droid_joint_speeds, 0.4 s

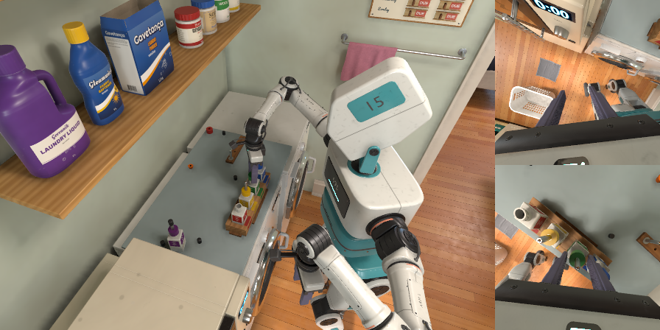R joints 119 61 -109 121 -76 88 -125, 386 -260 153, 3 0 -100, 4 -100 0, 50. L joints 122 67 -92 124 -64 105 -120, 327 278 239, 0 0 -100, 0 -100 0, 60. Torso joints 361. Base. Camera 517 631 1121, -9 -70 -71, -99 14 -1

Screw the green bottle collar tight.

[-0.01, -0.03, 0.00, -0.04, 0.03, 0.01, -0.02, 0.74, 0.00, 0.00, 0.00, 0.00, 0.00, 0.00, 0.00, 0.53, 0.000, 0.000, 0.000, 0.000]
